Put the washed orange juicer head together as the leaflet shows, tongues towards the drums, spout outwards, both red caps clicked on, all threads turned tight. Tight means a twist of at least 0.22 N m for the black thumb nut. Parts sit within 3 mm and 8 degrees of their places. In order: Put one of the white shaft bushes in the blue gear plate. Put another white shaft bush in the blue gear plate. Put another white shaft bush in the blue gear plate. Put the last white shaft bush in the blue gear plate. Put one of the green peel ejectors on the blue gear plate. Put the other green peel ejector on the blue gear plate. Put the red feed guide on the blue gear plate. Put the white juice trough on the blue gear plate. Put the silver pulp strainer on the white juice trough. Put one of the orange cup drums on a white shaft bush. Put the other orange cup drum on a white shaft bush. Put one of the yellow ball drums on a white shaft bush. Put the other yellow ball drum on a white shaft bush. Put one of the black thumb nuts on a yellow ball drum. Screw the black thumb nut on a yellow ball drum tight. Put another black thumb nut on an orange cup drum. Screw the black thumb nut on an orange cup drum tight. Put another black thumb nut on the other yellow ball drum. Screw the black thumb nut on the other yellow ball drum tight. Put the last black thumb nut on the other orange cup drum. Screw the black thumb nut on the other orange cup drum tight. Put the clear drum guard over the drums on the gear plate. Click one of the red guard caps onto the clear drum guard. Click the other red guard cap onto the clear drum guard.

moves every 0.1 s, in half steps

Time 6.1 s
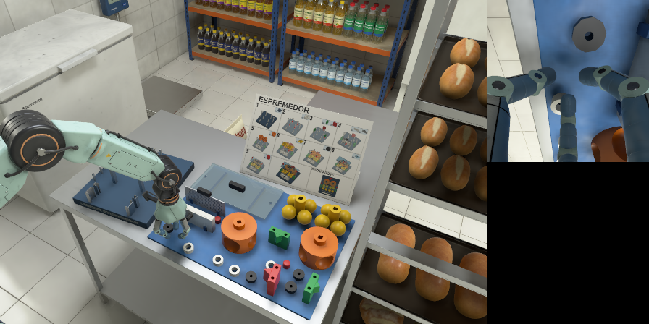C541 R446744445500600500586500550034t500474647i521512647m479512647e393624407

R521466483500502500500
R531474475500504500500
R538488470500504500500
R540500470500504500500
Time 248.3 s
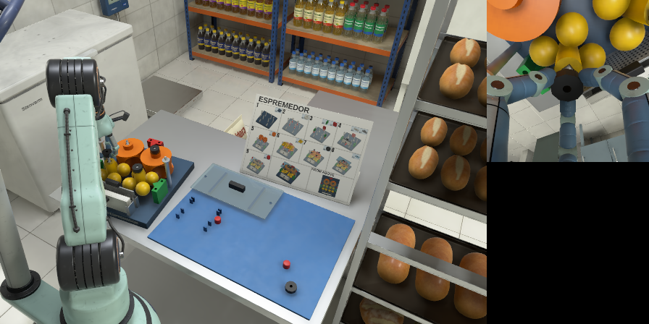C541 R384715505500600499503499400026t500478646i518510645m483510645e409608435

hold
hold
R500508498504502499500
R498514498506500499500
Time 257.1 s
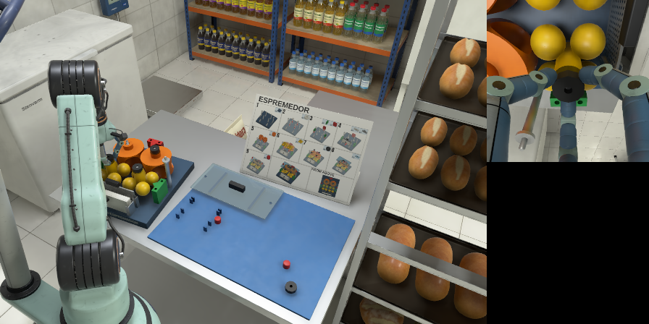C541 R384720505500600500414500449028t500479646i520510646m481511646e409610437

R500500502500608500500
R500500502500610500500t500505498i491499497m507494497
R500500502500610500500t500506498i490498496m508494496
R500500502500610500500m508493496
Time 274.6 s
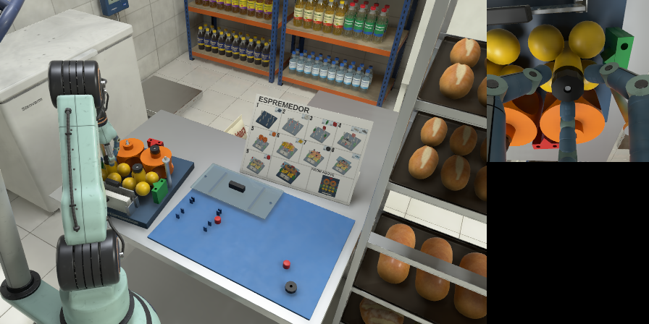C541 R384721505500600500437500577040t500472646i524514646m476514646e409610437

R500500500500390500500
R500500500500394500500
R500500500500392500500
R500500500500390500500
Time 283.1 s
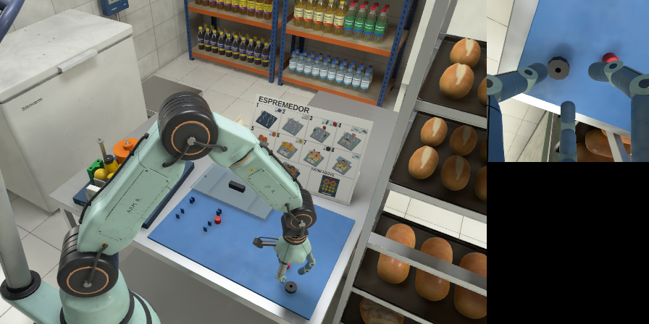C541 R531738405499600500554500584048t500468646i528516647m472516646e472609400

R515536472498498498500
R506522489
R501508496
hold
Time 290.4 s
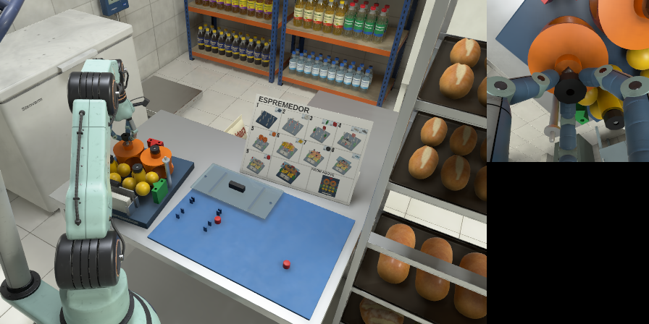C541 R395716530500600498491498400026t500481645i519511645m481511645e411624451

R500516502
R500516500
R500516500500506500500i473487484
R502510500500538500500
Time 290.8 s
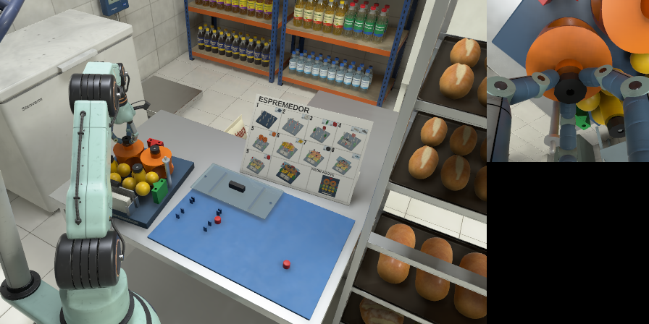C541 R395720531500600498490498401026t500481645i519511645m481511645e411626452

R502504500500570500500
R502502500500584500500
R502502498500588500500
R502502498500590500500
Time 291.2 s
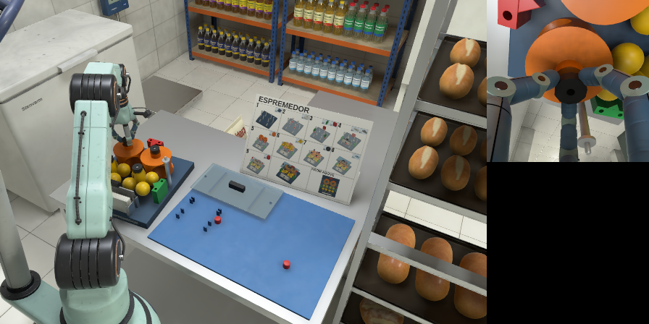C541 R395720530499600498436498424025t500482645i519510645m481512645e411625452

R502502498500588500500t499519490i472489484m527482482
R502502498500588500500
R500502498500588500500
R500502498500590500500
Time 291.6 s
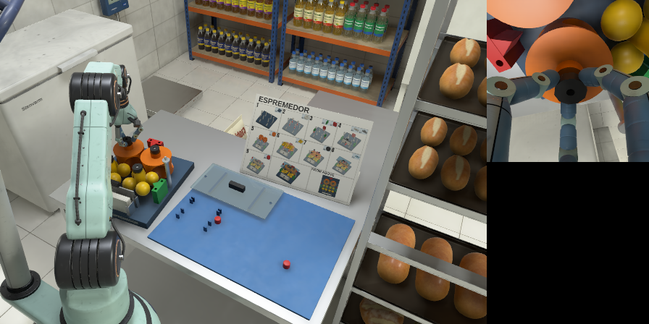C541 R395720530498600499402498481026t500482645i519510645m481512645e412624451

R500502498500588500500
R500502498500588500500
R500502500500588500500
R498502500500590500500
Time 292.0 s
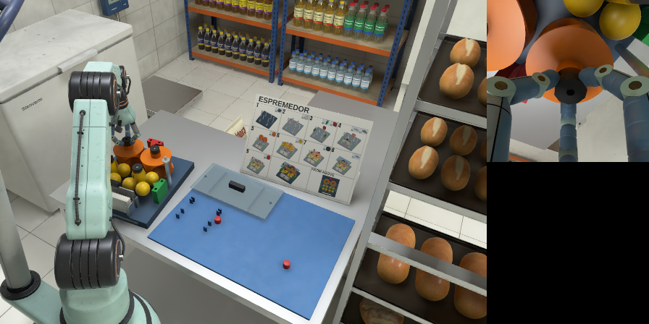C541 R395720529498600501412498547026t500482645i519510645m481512645e412623451

R498502500500588500500
R498502500500588502500
R498502500500590502500
R498502500500588500500
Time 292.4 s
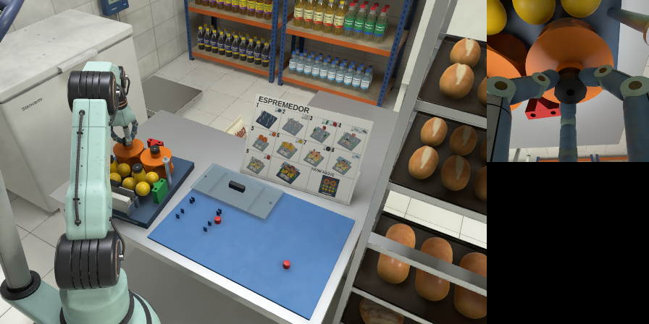C541 R395720529499600502460498592026t500482645i519510645m481512645e412623450

R498502502500588500500
R498502502500588500500t499519490i472490484m528482481
R498502502500588500500t499518491i474491486m525484484
R498502502500588500500t499515493i477493489m522485487
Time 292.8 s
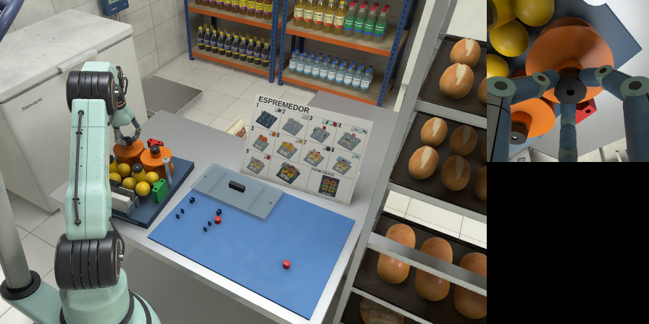C541 R394720529500600502527498596026t500482645i518511645m481511645e411623450

R500502502500588500500t499513494i480494491m520487489
R500502502500588500500t499511495i482495492m518488490
R500502502500588500500t499510495i483496493m517489491
R499504504500590500500t499509496i485496494m516490492
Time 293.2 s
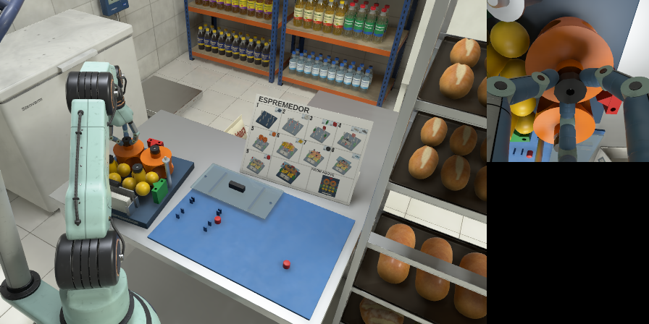C541 R394720529502600501581498559026t500481645i518512645m480511645e410623451

R499504504500590500500m515491492
R500502502500590500500t499509496i486496494
R500502502500588500500t499509496i487496494
R500504502500588500500t499509496m516492492
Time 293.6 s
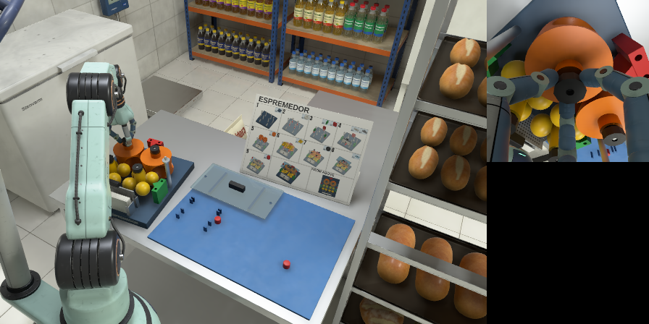C541 R394720530502600500600498496027t500481645i518512645m480510645e410625451

R502504502500590500500
R502502502500588500500t499510496i486495494m517491491
R502502502500590500500t499510496i485495494m518490491
R502504502500590500500
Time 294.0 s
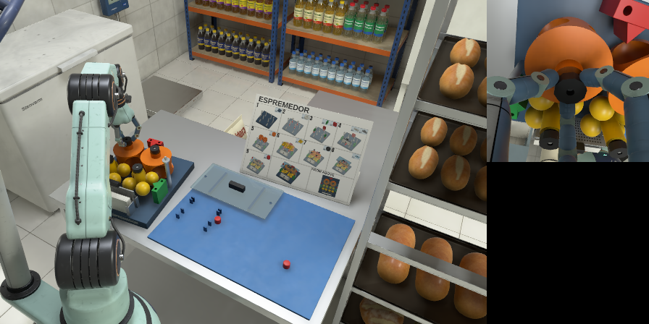C541 R394720530502600499575498433027t500481645i519512645m480511645e410626452

R502504502500582500500i485495493m517491491
R502502502500550500500
R500502500500518500500
Rt499509496i486495494m516491492
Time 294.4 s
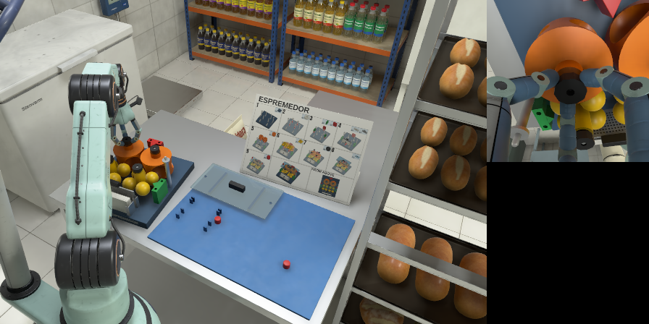C541 R394720531501600498543498410027t500481645i518512645m480511645e410626453

hold
Rt499507497i489496495m513493494
Rt500502499i496499499m504498498
Rt500499500i501501500m499500500
Rt500497500i502502500m497501500
Rt500497500i503502500m498501500
R500502500i502501500
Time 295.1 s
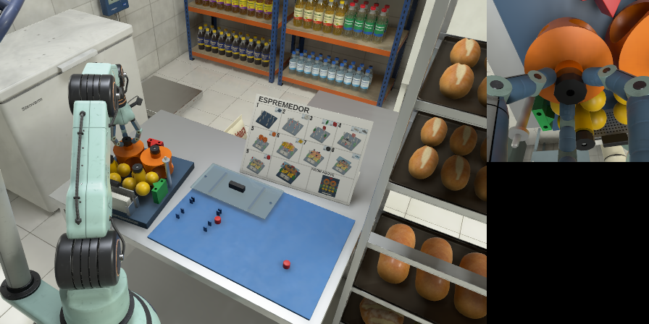C541 R394721531501600498543498410033t500477646i521514645m477512646e410626453

R500500500500492500500t500497500
R500500500502454502500t500496501i501500501m500501501
R500498498504412503500t500496501i501500501m499501501
R502498498502394502500i502500501
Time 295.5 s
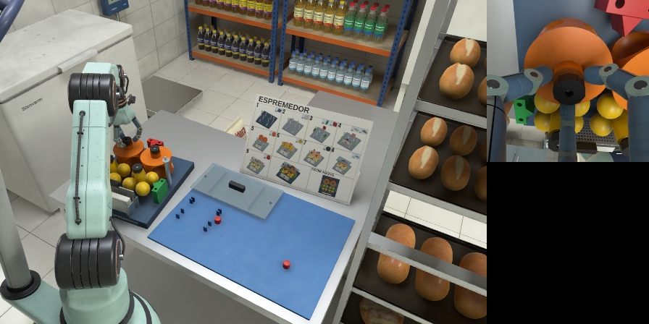C541 R394720530500600500578500438038t500473646i523514646m476513646e411625452

R502498498500392500500
R500498498500392500500
R500496498500390500500
R500498500500390500500
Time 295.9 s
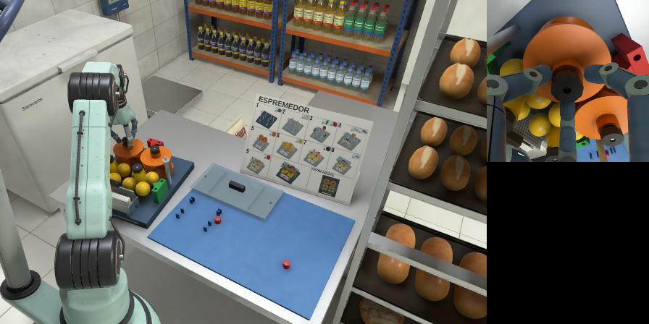C541 R395720530500600500599500516039t500473646i524514646m476513646e411624451

R500500500500390500500t500499500
R500500500500392500500
R500500500500392500500
R500500500498392500500
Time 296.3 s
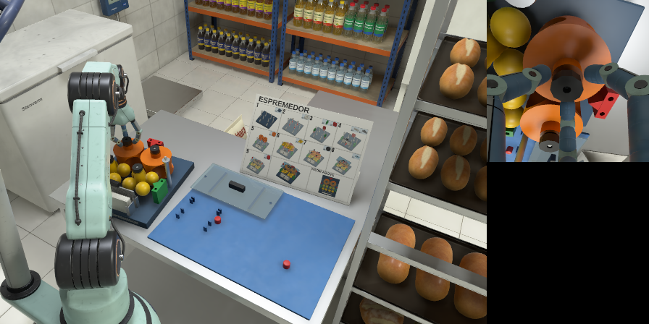C541 R395720530500600500555500584039t500472646i524514646m476513646e411624451

R500500500498390500500
R500500500500390500500
R500500500500392500500
R500500500500392500500
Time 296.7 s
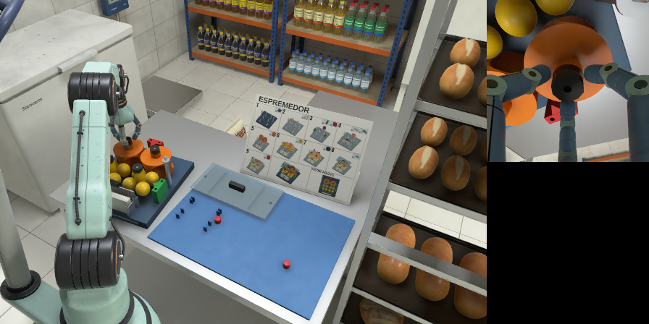C541 R395720530500600500475500597039t500472646i524514646m476513646e411624451

R500500500500392500500
R500500500500390500500
R500500500500390500500
R500500500500390500500
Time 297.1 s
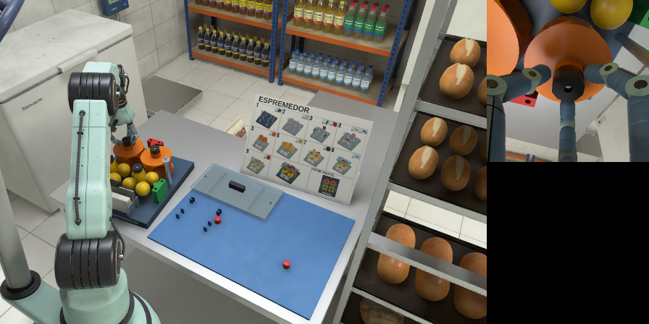C541 R395720530500600500412500547039t500472646i524514646m476513646e411624451

R500500500500390500500
R500500500500390498500
R500500500500392498500
R500500500500392500500
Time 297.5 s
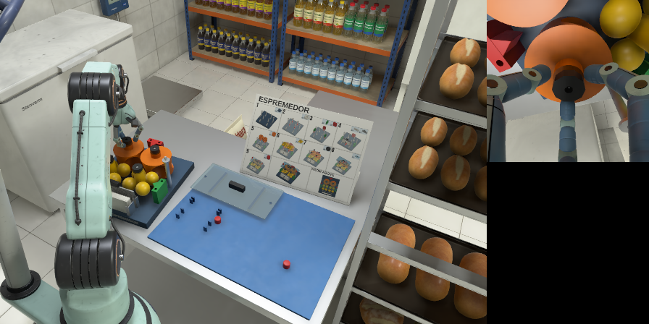C541 R395720530500600500406500466039t500472646i524514646m476513646e411624451

R500500500500390500500
R500500500500390500500
R500500500500392500500t500505500i496498500m504498500
R500500500500392500500
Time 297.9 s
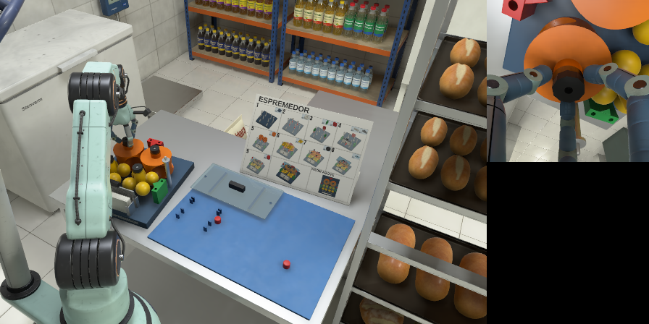C541 R395720530500600500463500407035t500474647i522513646m478513647e411624451

R500500500500400500500t500505500i496498500m504498500
R500500500500438500500t500503499i496497499m505498499
R500500500500486500500t500509496i488493494m513493494
R500500500500542500500t500509496i488492494m514493493
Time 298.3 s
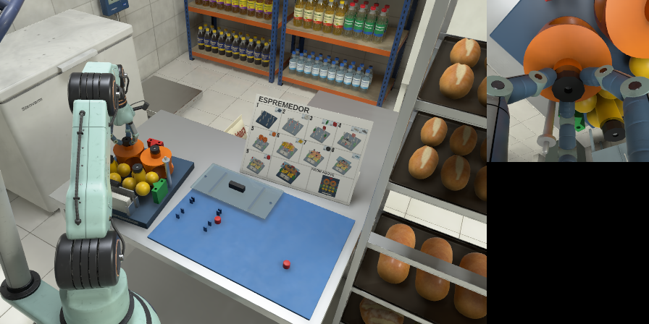C541 R394720530500600499493499400028t500479645i519511646m480511646e411625451

R502500500500588500500t500506498i491495496m510495495
R502498500500606500500t500507497i488494495m512493495
R502498500500610500500t500510496i485493493m515491493
R502500500500610500500t500511495i483492491m517490491
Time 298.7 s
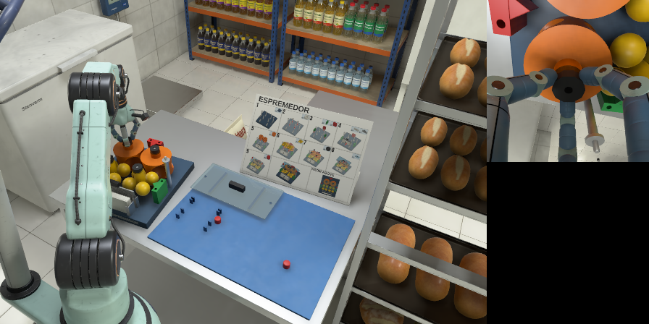C541 R394720530500600500424500435027t500479645i519511646m481511646e411624451

R500500500500610500500t500512495
R500498500500610500500t500511495
R500498500500608500500i483492492m516491492
R500498500500610500500t500510496
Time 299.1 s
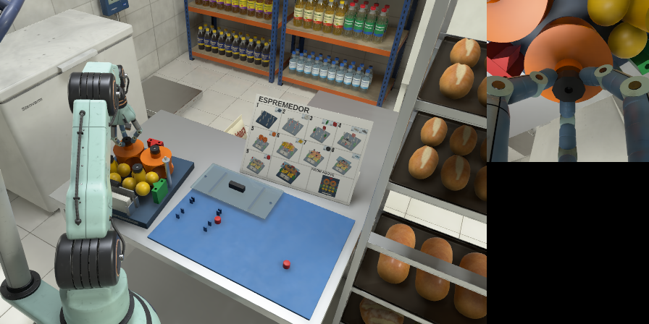C541 R395720530500600500401500512027t500479645i519511646m481510646e411624451

R500498500500610500500
R500500500500610500500
R500500500500610500500
R500498500500608500500i484493493m514491493
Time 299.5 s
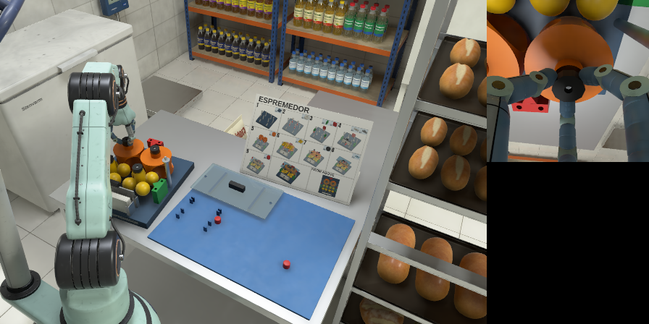C541 R395720530500600500442500582027t500479646i519510646m481510646e411624451

R500500500500610500500
R500500502500610500500t500510496i484494493m514492493
R500498502500608500500
R500500502502610500500i485494493m513493493
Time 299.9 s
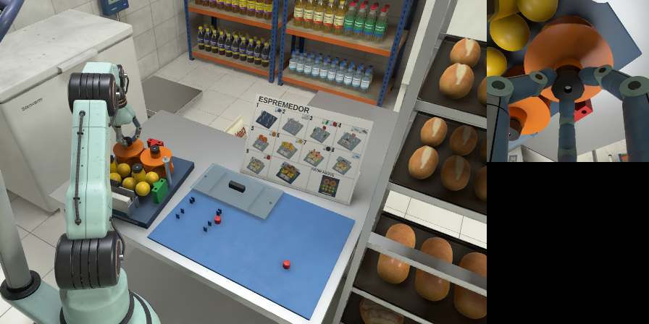C541 R395720530500600499521501598027t500479646i519510646m481510646e411625452

R500500500502610500500t500510496i486495494
R500500502502610500500
R500500502500610500500
R500500502500608500500
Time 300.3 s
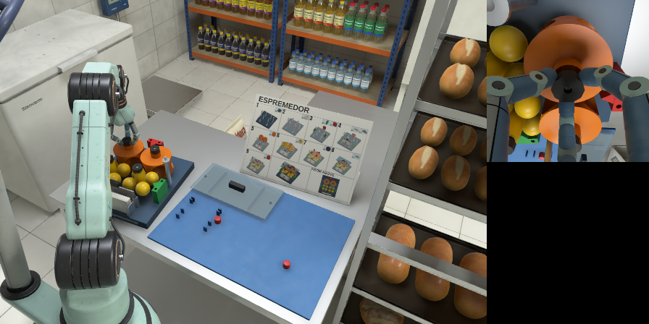C541 R394720530500600499587500549027t500479646i518511646m480510646e411625451

R502500502500608500500
R502500502502608500500
R502500502502610500500
R502500500500610500500
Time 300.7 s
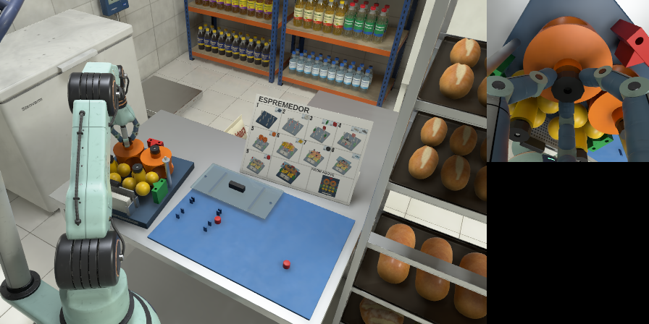C541 R394720530500600500595500469027t500479646i518511646m480510646e411624451

R502500500500610500500t500507497i490495496m511495496
R502500502500610500500t500502499i497498499m504498499
R502500500500604500500t500499500i501500500m499500500
R502500500500562500500t500497500i503501500m497501500
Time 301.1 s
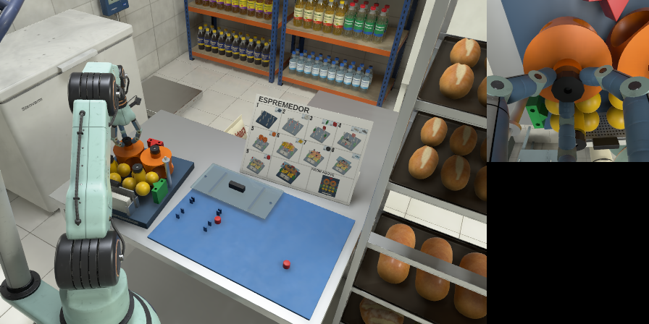C541 R395720530500600500547500412031t500477646i520511646m478511647e411624451

Rt500496500i503502500
R500500500
R498500500500500500500
Rm500501500
R500500500t500499500i501501500m499502500
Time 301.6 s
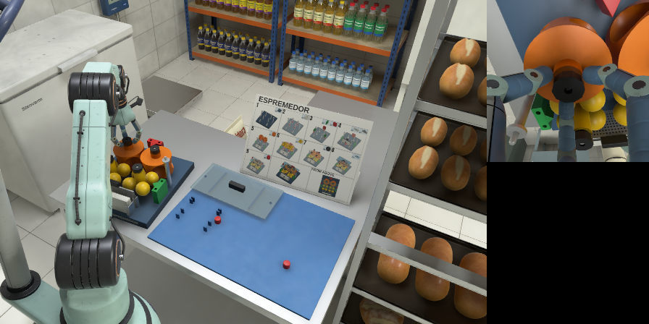C541 R394720530500600500544500410036t500474646i522513646m476512646e411624451

R500500500500492500500i502501500
R500500500500454500500t500499500
R500500500500414498500m500501500
R500500500500394498500
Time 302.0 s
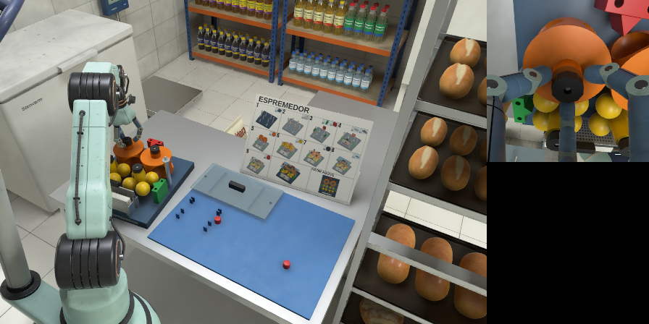C541 R395720530500600500578500438039t500473646i524514646m476513647e411624451

R500500500500392500500
R500500500500390500500
R500500500500390500500t500499500
R500500500498390500500
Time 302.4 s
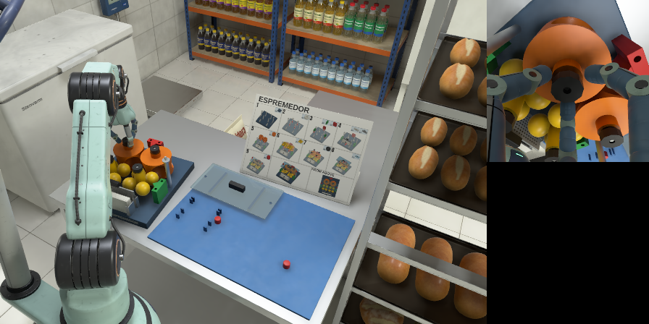C541 R394720530500600500599500516040t500472646i524514646m476514647e411624451

R500500500498390500500
R500500500500392500500
R500500500500392500500
R500500500500392500500
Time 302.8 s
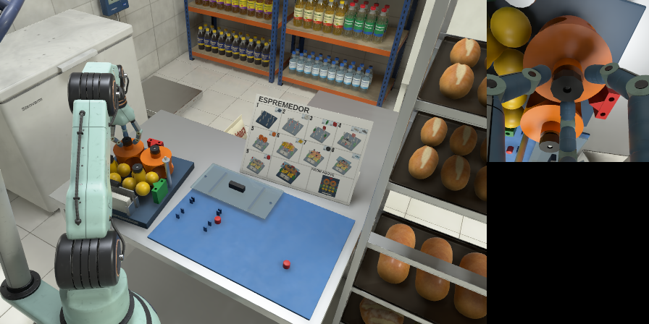C541 R395720530500600500555500584040t500472646i524514646m476514647e411624451

R500500500500390500500
R500500500500390500500
R500500500500392500500
R500500500500392500500
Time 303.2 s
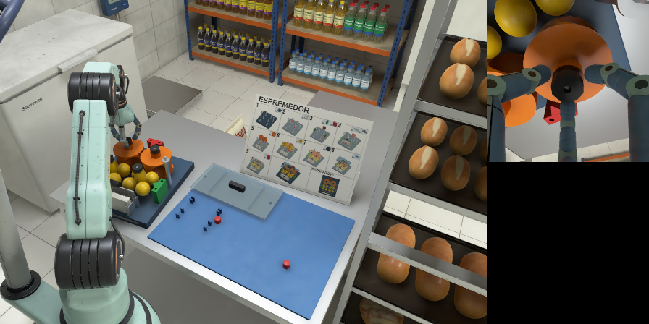C541 R395720530500600500475500597040t500472646i524514646m476514647e411624451

R500500500500392500500
R500500500500390500500
R500500500500390500500
R500500500500392498500
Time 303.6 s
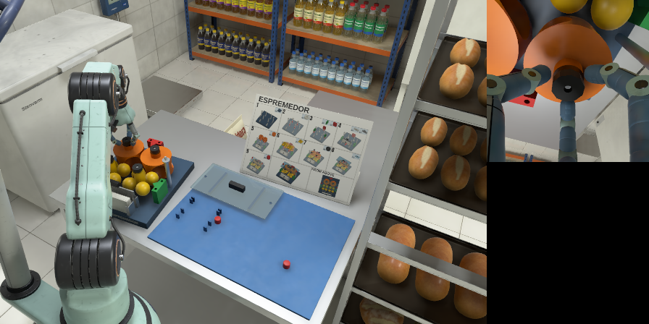C541 R395720530500600500411500545040t500472646i524514646m476514647e411624451

R500500500500394498500
R500500500498392500500
R500500500498392500500
R500500500500390500500
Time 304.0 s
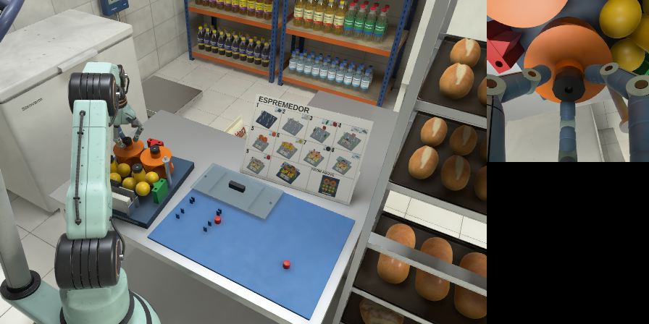C541 R395720530500600499406500465040t500472646i524514646m476514647e411625452

R500500500502390500500
R500500500500392500500
R500500500500390500500t500503500i497498500m504498500
R500500500500392500500
